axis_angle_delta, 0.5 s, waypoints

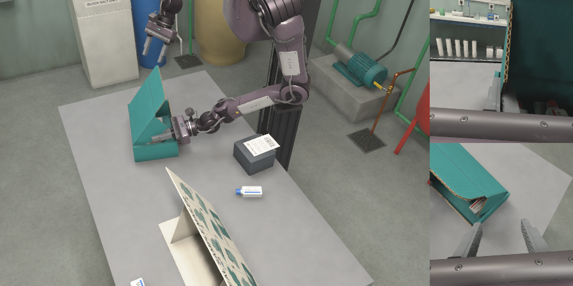R 373 -189 263, 44 26 -86, 71 -69 15, 59. L 427 95 103, 99 -1 -15, -1 -100 3, 2. Base. Camera 537 1153 1118, -22 -68 -70, -96 27 3

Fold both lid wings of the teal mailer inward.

right position: 4.5 6.0 2.2; rotation: -0.54 -0.08 0.84 29.3; gripper: 6.2
left position: 0.0 0.0 0.1; rotation: -0.55 0.82 -0.13 0.4; gripper: 0.0
base: 0.0 0.0 0.0
